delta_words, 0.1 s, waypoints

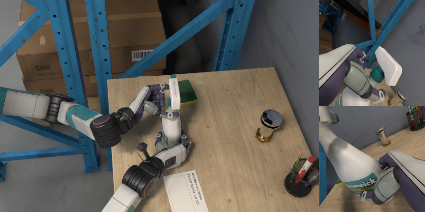R 75 1027 675, -3 34 94, 100 0 3, 51, tips 15 12 123, 21 77 123, 4 78 123, -13 78 119, -27 74 107. L 68 880 700, 97 21 10, 7 13 -99, 48, tips 15 -2 122, 15 -93 121, 6 -36 86, -8 -31 78, -18 -32 70. Camera 1987, 3 79 61, 100 -3 0

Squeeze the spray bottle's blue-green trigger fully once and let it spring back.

R right 0 tipaway 0 close 14t498524494i499484498m501492498r500497499l500498500 L right 0 open 1t500500499i500500500m500500499r500500500l500500500
